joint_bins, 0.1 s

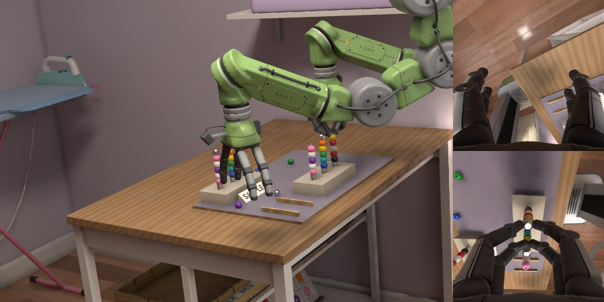R joints -24 -27 78 62 119 149 -37, 422 -42 149, 0 0 -100, -100 0 0, 11, tips 18 -14 146, 18 14 146, -18 7 144, -18 -7 144. L joints 36 -15 70 61 112 157 -137, 408 435 157, 0 0 -100, 84 -54 0, 126, tips 18 74 147, 18 -74 147, -18 -74 147, -18 74 147. Torso joints 692. Base. Camera -432 1773 676, 53 -80 -27, -85 -52 -11

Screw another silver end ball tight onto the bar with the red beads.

129 133 125 127 125 131 167 0 128 128 128 128 128 128 128 128 128 128 128 128 128 127 130 126 130 126 130 255 128 128 128 128 128 128 128 128 128 128 128 128 128 128 128 128
